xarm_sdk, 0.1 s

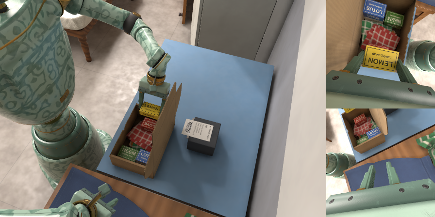R 512 -314 215, 9 58 -81, 97 -22 -5, 30. L 485 85 134, -1 -41 -91, -100 0 1, 78. Base. Camera 751 -496 1063, -20 53 -83, 94 35 0
right.set_servo_cartesian([511.7, -314.0, 214.8, -176.6, -35.9, 75.2])
right.set_gripper_position(228)
left.set_servo_cartesian([485.0, 84.6, 133.7, 179.6, -24.3, -90.0])
left.set_gripper_position(601)
base.move(0.0, 0.0, 0.0)

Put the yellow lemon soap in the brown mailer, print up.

right.set_servo_cartesian([525.7, -303.0, 217.1, -177.3, -38.8, 78.2])
left.set_servo_cartesian([486.6, 45.5, 132.9, 179.8, -24.5, -89.9])
left.set_gripper_position(578)
base.move(0.1, 0.0, 0.0)
